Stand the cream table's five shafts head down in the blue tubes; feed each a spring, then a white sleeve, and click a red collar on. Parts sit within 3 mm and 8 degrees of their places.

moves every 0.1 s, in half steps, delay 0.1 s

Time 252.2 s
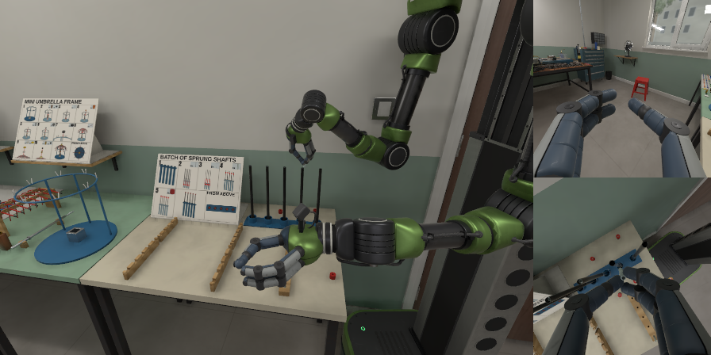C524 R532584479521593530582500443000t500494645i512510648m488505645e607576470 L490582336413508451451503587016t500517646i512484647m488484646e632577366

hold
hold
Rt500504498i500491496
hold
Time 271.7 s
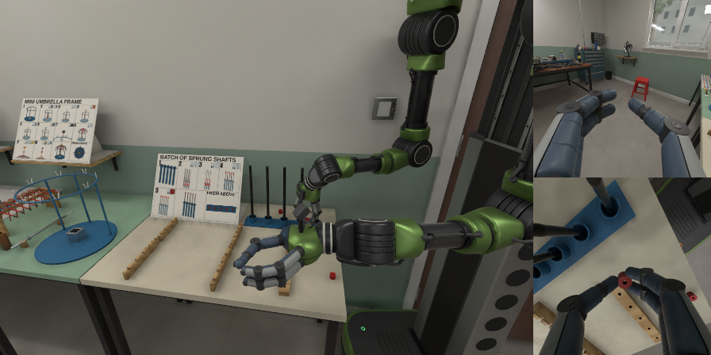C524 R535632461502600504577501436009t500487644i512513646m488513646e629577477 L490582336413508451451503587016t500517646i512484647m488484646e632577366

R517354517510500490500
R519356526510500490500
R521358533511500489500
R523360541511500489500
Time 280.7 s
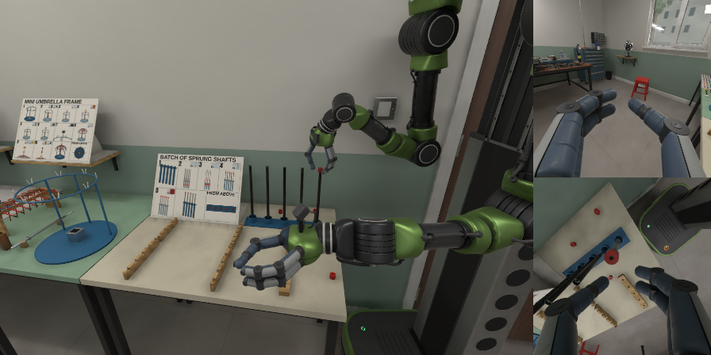C524 R546594471499600499576501435035t500473645i512526647m488525646e636576478 L490582336413508451451503587016t500517646i512484647m488484646e632577366

R510586384
R512590386
R513592387499500499500
R511594388
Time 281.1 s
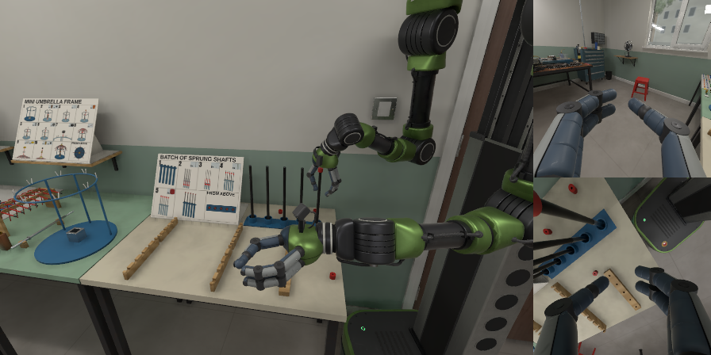C524 R547608451499600500576501435035t500473645i512526647m488525646e632576481 L490582336413508451451503587016t500517646i512484647m488484646e632577366

R511594388499498499500
R511596391
R513598393
R511600394
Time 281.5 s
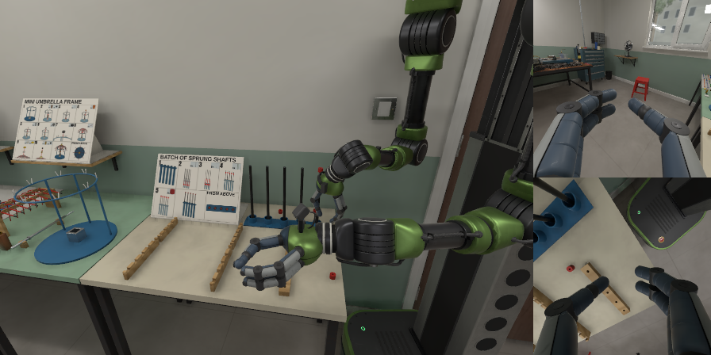C524 R548624433500600501577501436035t500473645i512526647m488525646e625577478 L490582336413508451451503587016t500517646i512484647m488484646e632577366

R510604398
R508610408
R508608428
R506602452
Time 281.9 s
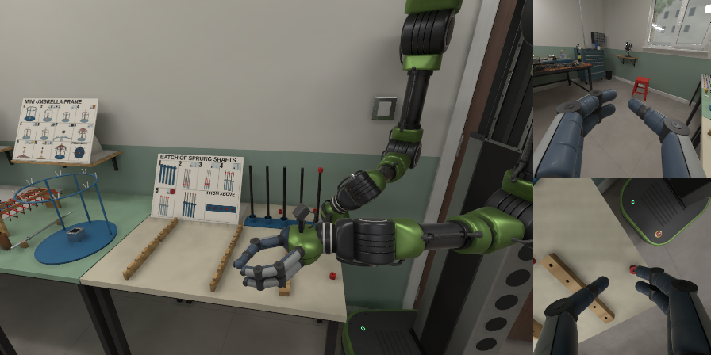C524 R550642417500600501577501436035t500473645i512526647m488525646e618577470 L490582335413508451451503587016t500517646i512484647m488484646e632577366

R506578475
R504554490
R503528497
hold
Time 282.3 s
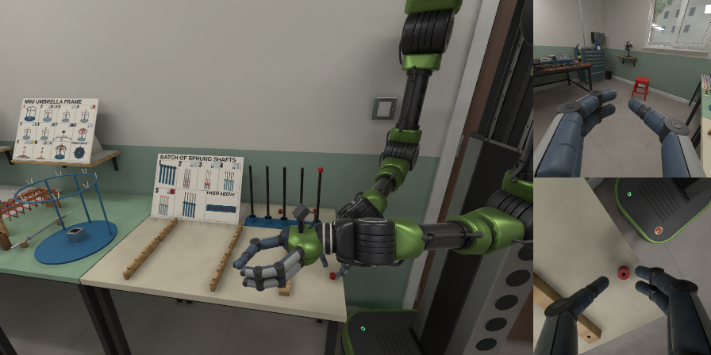C524 R550654412500600500577500436035t500473645i512526647m488525646e615577466 L490582335413508451451503587016t500517646i512484647m488484646e632577366

hold
hold
hold
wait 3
R500508503t500503500i500496500m500498500
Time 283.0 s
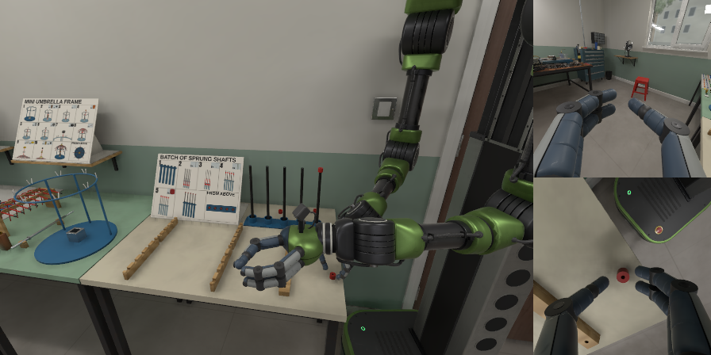C524 R550655412500600500577500436035t500473645i512526647m488525646e615577466 L490582335413508451451503587016t500517646i512484647m488484646e632577366

R499516501t500504500i500495500m500496500
R499520501t500504500i500495500
R500518500t500504500i500495500m500496500
R501512501t500504500i500495500m500496500
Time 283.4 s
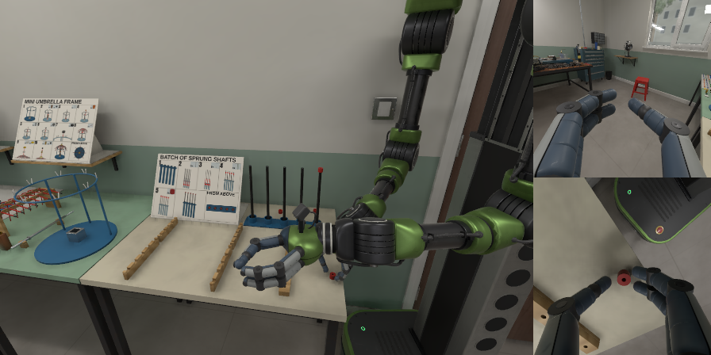C524 R550658412500600500577500436027t500477645i512521647m488522646e615577466 L490582335413508451451503587016t500517646i512484647m488484646e632577366

Rt500504500i500495500m500496500
R501502501t500504501i500495500m500496501
Rt500504501i500495500m500496501
Rt500505500i500495500m500496500
